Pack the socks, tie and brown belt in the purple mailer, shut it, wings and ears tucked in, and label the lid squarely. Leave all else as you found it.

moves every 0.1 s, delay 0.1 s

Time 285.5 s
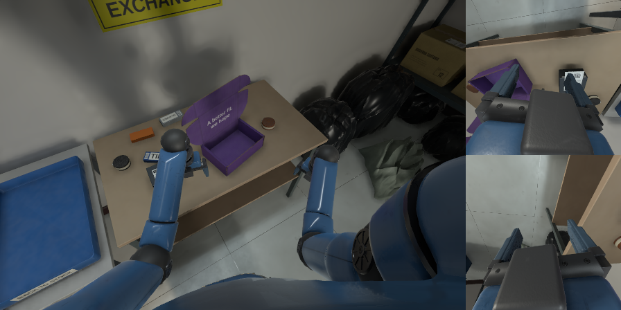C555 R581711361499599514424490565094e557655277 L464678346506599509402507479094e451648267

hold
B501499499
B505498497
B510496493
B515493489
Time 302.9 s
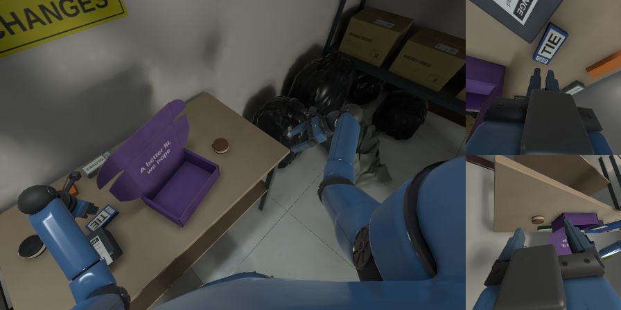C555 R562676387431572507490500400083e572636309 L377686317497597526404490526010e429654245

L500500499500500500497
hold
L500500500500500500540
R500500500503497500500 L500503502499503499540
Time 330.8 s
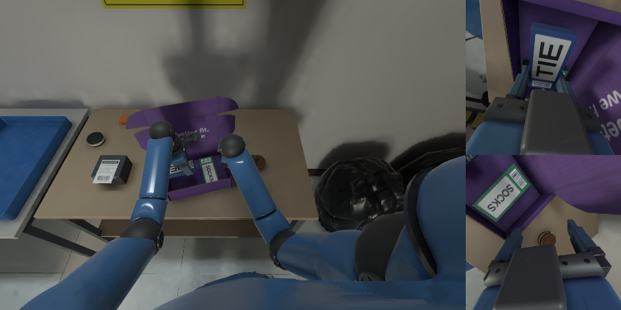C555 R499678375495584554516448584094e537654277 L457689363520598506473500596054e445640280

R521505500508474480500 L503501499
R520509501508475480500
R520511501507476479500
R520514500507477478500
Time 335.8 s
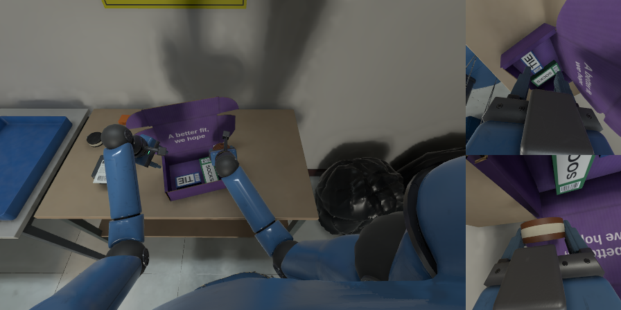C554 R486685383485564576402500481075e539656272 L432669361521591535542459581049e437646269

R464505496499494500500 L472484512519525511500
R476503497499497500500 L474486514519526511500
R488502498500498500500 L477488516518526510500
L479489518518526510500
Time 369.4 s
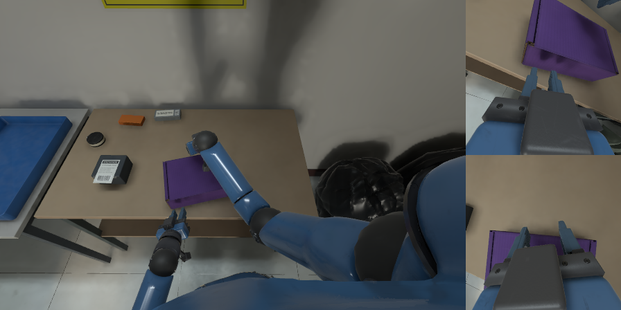C554 R462685386469579552587501550053e526647290 L449699320496554584594475521026e442651193

R508499494502487502460 L466490498502494485500
R509499494502488502468 L466491499502494486500
R511499493501485502500 L459492504503493483500
R513499492502482502500 L450493509504491479500
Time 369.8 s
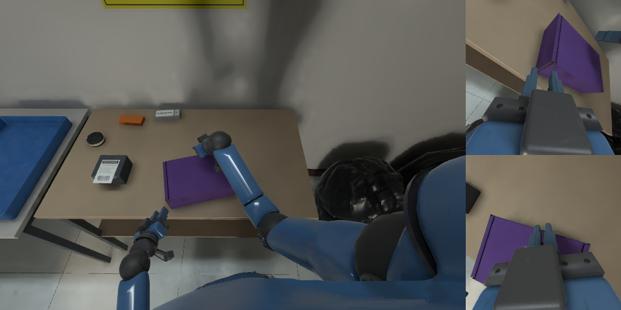C554 R466684384457577547575502566003e531650288 L433694319500552585584454528026e456651193

R514499491503481502500 L446496514504490478500
R514498490502480502500 L446500518504490479500
R514498490502480502500 L446503520504490479500
R514498490502480502500 L446504521504490479500
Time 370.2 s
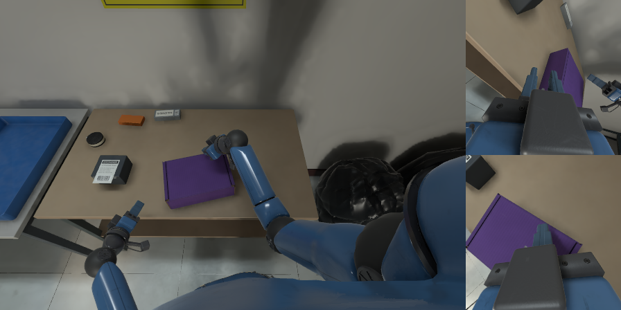C555 R472683380442574534553502585000e536651286 L410692325504546589560428535026e458656211

R513498491502482502500 L446504521503490479500
R511498493502485502500 L447504520503490480500
R507499495501491502500 L449504520503490481500
L452504519503490482500
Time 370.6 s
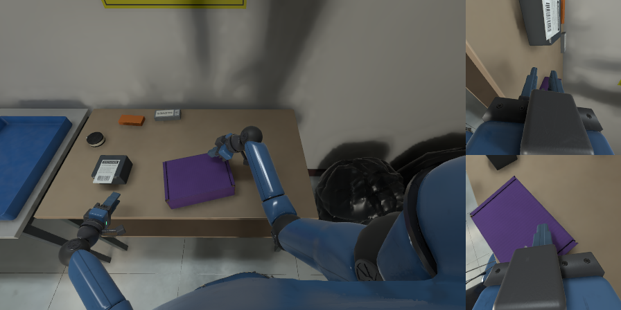C555 R478683376432571520528500596000e540651288 L386694334504539592528411536026e443658228

R500501499500499500500 L461502514502491485500
L473502509502493489500
L486501505
L495499502500499499500
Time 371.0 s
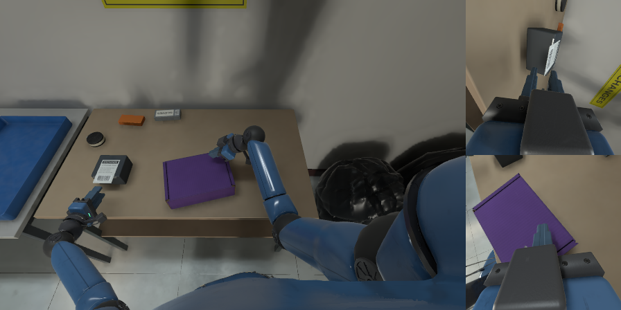C555 R479683375431570518525500597000e541651288 L369696340501534594502406534026e430655238

hold
R500499500 L500500500
hold
hold
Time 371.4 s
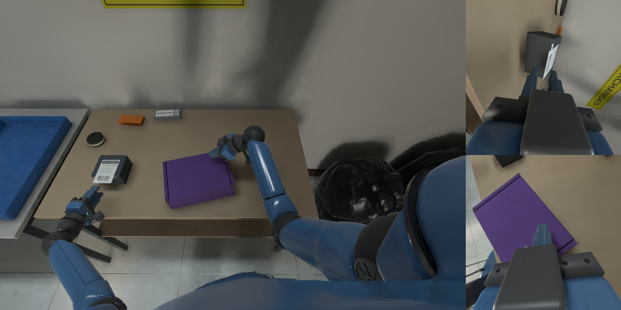C554 R478683375431570518525500597000e540651288 L367696341501534594500406534026e428655239

L500501508
L501502516
L501502519
L500502519
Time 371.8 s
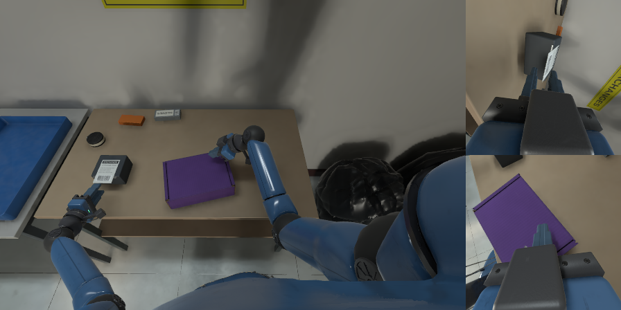C554 R478682375431571518525500597000e540651289 L368696345501534594501406534026e427654241

L500499518
L500498514500500500492
L500498508
L500498503
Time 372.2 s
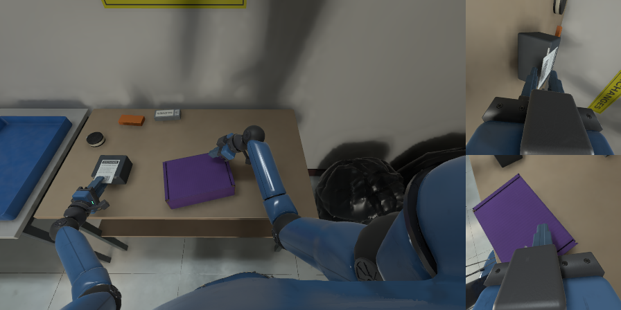C555 R478683375431571518525500597000e540651288 L368696352501534594501406534026e424653246

hold
L500499500500500500492
hold
L500500500500500500496
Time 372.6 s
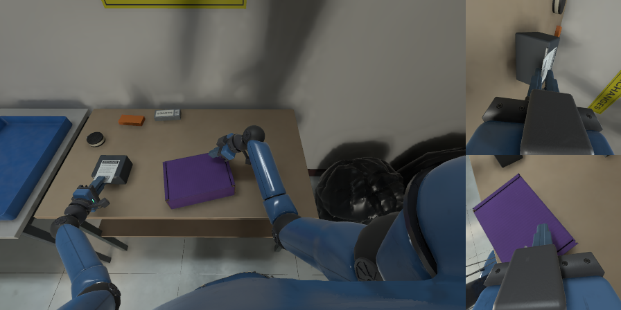C554 R478683375431571518525500597000e540651288 L367696353501534594501406534010e424652247

hold
L500500500500500500497
hold
hold
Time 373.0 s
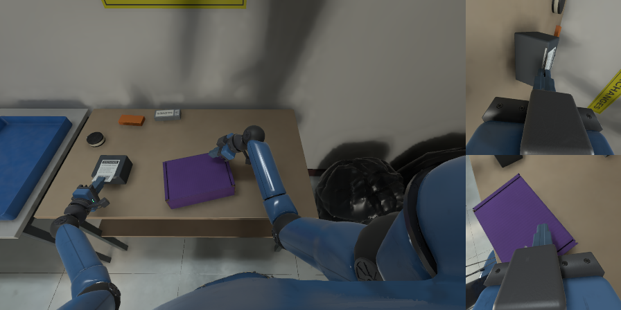C554 R478683375431570518525500597000e540651289 L367695354501534594501406534000e423652247

L500499492
L500494484
L500486481498500500500
L500479483497500500500
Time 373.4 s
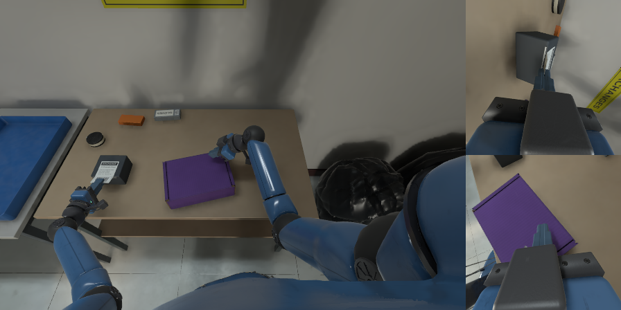C555 R478683375431571518525500597000e541651288 L368694350501534594500406534000e426653243

L500470484495500500500
L501461486493500500500
L507458487492500500500
L514460489492499500500
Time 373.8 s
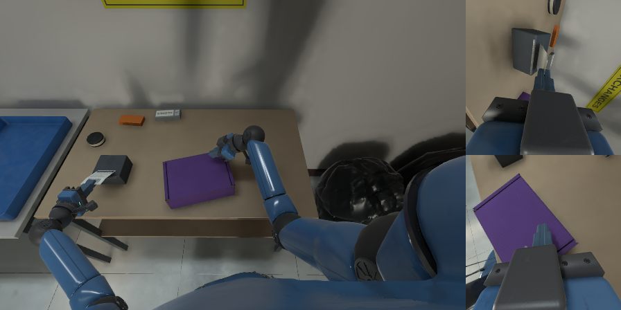C554 R478682375431570518525500597000e540651289 L368681343501541591500409541000e429655240

L530469494494498500500
L546479500496497500500
L555489505498496500500
L557495508500496500500
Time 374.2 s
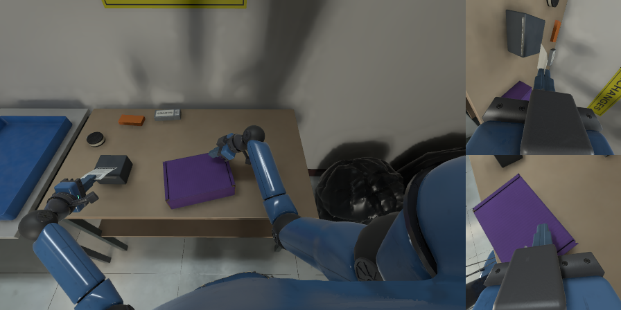C555 R478683375431571518525500597000e541651288 L380668340497550586499413550000e437657235

L557498508501496500500
L556499508501496500500
L556498508500497499500
L556498508500497499500
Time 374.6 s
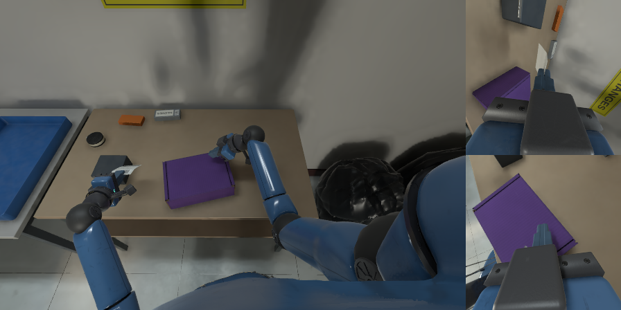C555 R478683375431571518525500597000e540651288 L405666344491550586496413550000e446658225

L556498508500496500500
L557498508500496500500
L557498508500496499500
L556499508500496499500
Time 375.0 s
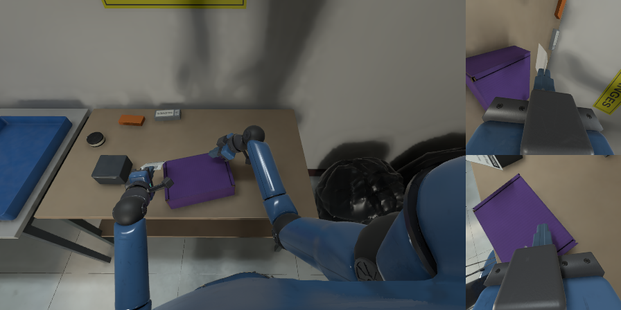C554 R478683375431571518525500597000e540651288 L431665347486550585493414550000e447658221

L556499508500496500500
L554499508501496500500
L545506509505497501500
L534513510508498502500
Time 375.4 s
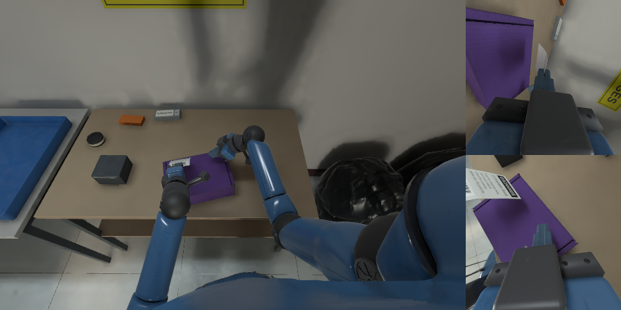C555 R478683375431571518525500597000e540651288 L455665351480550584489413549000e446658227

L518518509511499502500
L504519507511500502500
L499512503507500501500
L499504501
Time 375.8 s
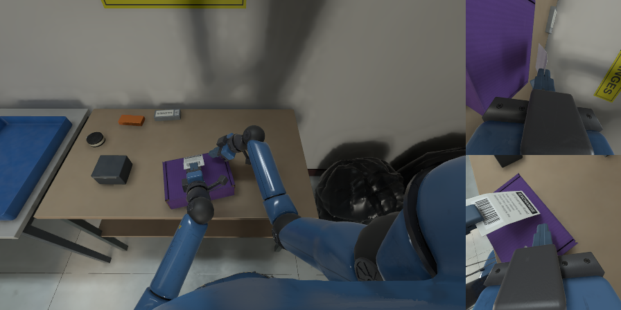C555 R478683375431570518525500597000e540651288 L464672355477536590491407535000e447658229

hold
hold
R492502498 L500507500
R484503497 L500515499
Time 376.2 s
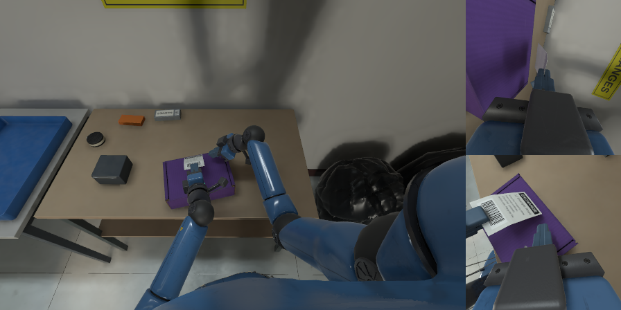C555 R478683375431571518525500597000e540651288 L464673355477534591491406533000e447658228

R478504496 L499519498
R475504495500499500500 L500519497
R474504495 L501517496
R475504495500499500500 L502515495
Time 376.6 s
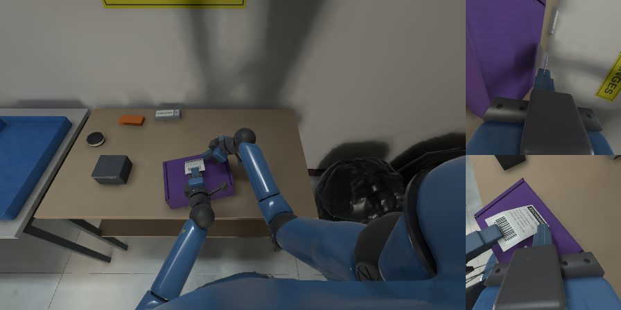C555 R469685373431571517525500597000e538651289 L464681355476534591491406533000e447658228

R481507496 L502514495
R487509497 L501514494
R492511498 L501513494
R495512499 L501512494
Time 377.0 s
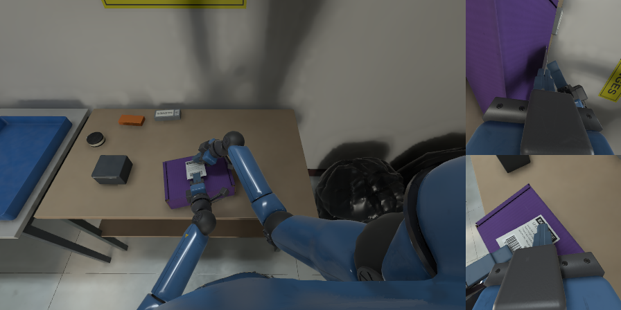C555 R461688372431571516524501597000e534650289 L465687353477534591491406533000e446658227

R497512499 L501507496
R497510499
R499508498
R499508499500500499500
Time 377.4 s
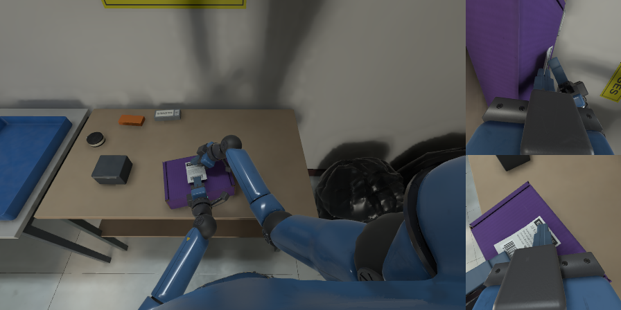C554 R459692372431570517524500597000e533650290 L465690351476534591492406533000e446658226

hold
hold
L501499500499501500512
L500498500
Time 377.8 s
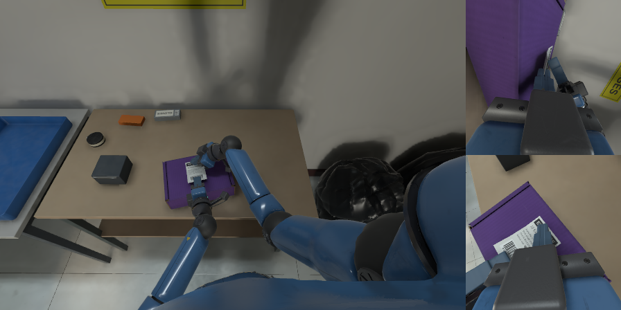C554 R459692372431570517524499597000e533650290 L465690352476534591492406533000e446658227

L500497500
L500497500
L500498501
L500499500
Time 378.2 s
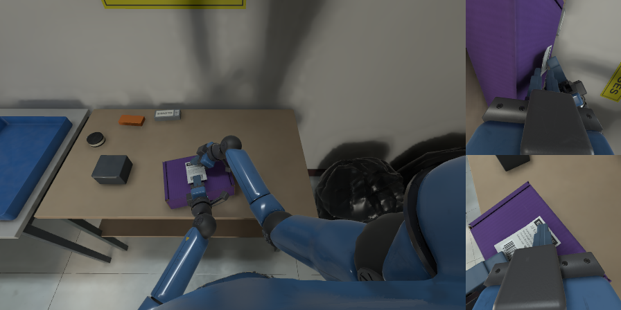C554 R458692372431570517524499597000e533650290 L465689351477534591492406533012e446658227

L501500493
R499508497 L503500486
R501508491 L503500481
R503508483 L500499480500501500500
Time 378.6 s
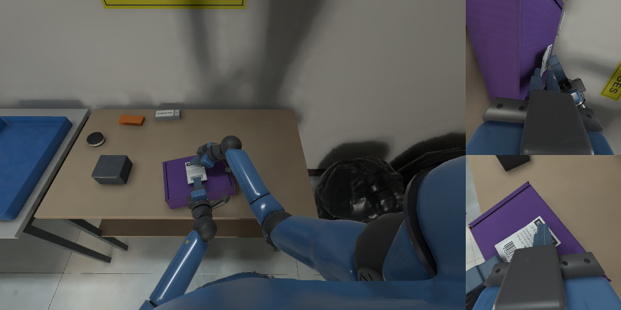C554 R458691372431570518524499597000e533650290 L466689348477535591492406534012e444658224

R505508478 L491495478500505500500
R505508478 L481491478500510500500
R505508480 L475490478500512500500
R505508481 L474490479500512500500
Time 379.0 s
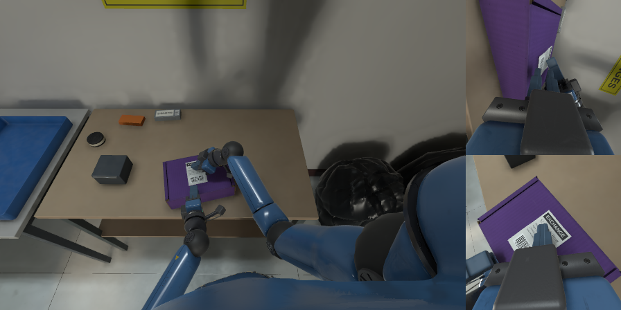C554 R460691365430570518524499597000e536653283 L463687338484535592495406534012e439656212

R505508482 L477490483500510500500
R505508482 L482492487500508500500
R505508482 L488494491501506500500
R505508482 L494497496
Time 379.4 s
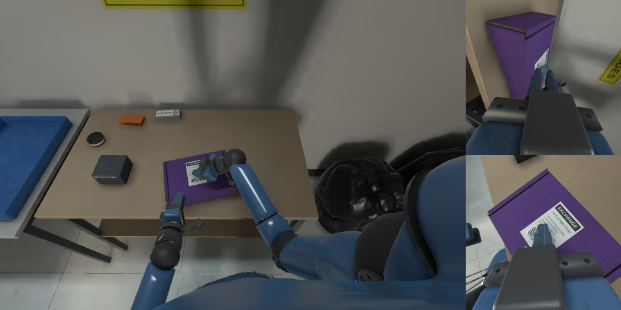C554 R462692357430570518524499597000e540655276 L453683329499535594500406535012e441652196

R504508485
R503507491
hold
hold
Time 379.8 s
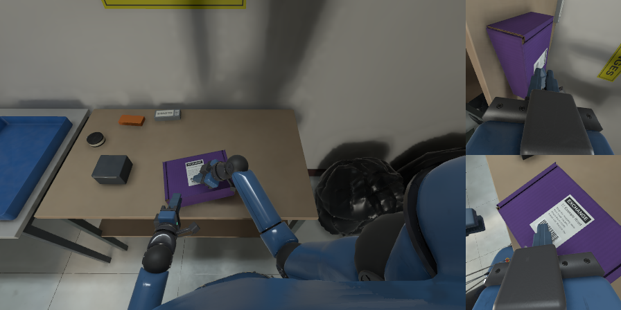C554 R464692351430570518524499597000e542656271 L451682328501534594501406534012e443652194

hold
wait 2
L499501502
hold
hold
